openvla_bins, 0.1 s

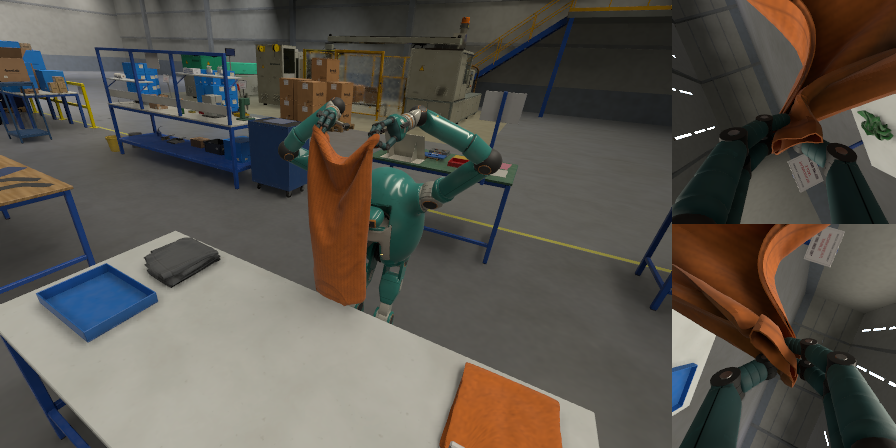R -56 -321 1114, -25 64 -73, 35 -64 -68, 0, tips 0 -4 141, 12 6 145, -12 5 144. L 121 -267 1017, -72 49 -49, 38 87 31, 0, tips 0 8 145, 12 -2 145, -12 -3 148. Base. Camera 909, 5 -89 -45

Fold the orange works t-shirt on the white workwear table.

133 126 135 127 125 126 0 128 128 128 128 128 128 128 128 128 132 126 136 129 131 129 0 128 128 128 128 128 128 128 128 128 128 128 128
